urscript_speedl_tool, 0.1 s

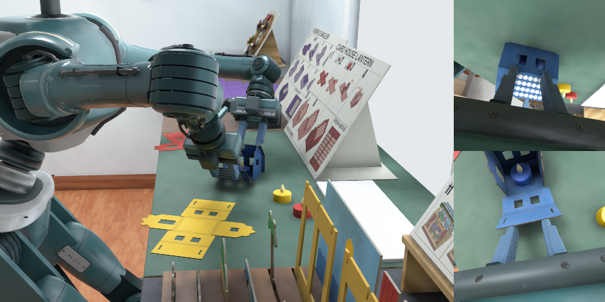R -3 416 1142, 23 78 58, 93 -1 -36, 35. L 51 404 1282, -22 78 -58, 94 0 -35, 35. Base. Camera 462, 0 31 95, 100 0 0

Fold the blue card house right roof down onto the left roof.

speedl(in_tool([0.093, 0.001, 0.008, 0.00, 0.00, 0.00]), a=5) # right
rq_move(174) # right
speedl(in_tool([0.000, 0.000, 0.000, 0.00, 0.00, 0.00]), a=5) # left
rq_move(175) # left
set_base([0.000, 0.000, 0.00])
